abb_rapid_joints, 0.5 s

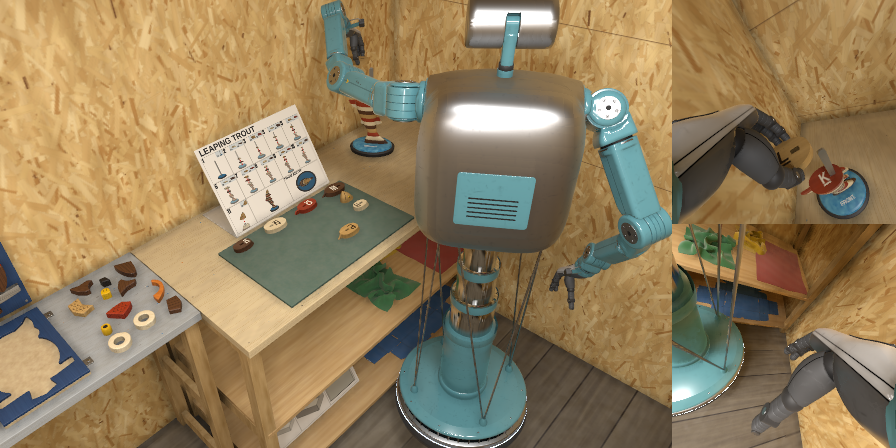R joints -31 28 -17 80 43 -19 -23, 100 -281 638, -28 3 -96, 91 34 -25, 96, tips 15 -12 123, 21 106 124, 4 106 125. L joints 75 44 -19 53 58 -88 -7, 598 465 1214, -1 -23 -97, -100 2 1, 45, tips 15 -16 124, 21 -75 125, 4 -77 126. Torso joints 420. Base. Camera -1300 96 1950, 77 20 -61, 21 -98 -5
T_ROB_R: MoveAbsJ [-30.9,27.6,-17.3,79.8,42.7,-19.2,-23.2], vmax, fine, tool0;
T_ROB_R: g_MoveTo 96.0;
T_ROB_R: Set_thumb [15.1,-12.0,123.1];
T_ROB_R: Set_index [21.2,105.6,124.2];
T_ROB_R: Set_middle [4.1,106.2,125.3];
T_ROB_L: MoveAbsJ [74.9,43.8,-19.1,52.7,57.6,-88.2,-6.5], vmax, fine, tool0;
T_ROB_L: g_MoveTo 44.5;
T_ROB_L: Set_thumb [15.1,-16.4,124.2];
T_ROB_L: Set_index [21.2,-75.0,125.1];
T_ROB_L: Set_middle [4.4,-77.0,125.5];
Set_torso [420.3];
Set_base [0.0,0.0,0.0];

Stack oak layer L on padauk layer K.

T_ROB_R: Set_thumb [15.0,-11.9,123.1];
T_ROB_L: MoveAbsJ [78.0,41.8,-20.0,46.7,56.2,-85.9,-9.4], vmax, fine, tool0;
T_ROB_L: g_MoveTo 30.0;
T_ROB_L: Set_thumb [16.1,-23.5,123.5];
T_ROB_L: Set_index [21.1,-70.1,124.4];
T_ROB_L: Set_middle [4.4,-73.8,124.5];
Set_base [0.0,0.1,0.0];
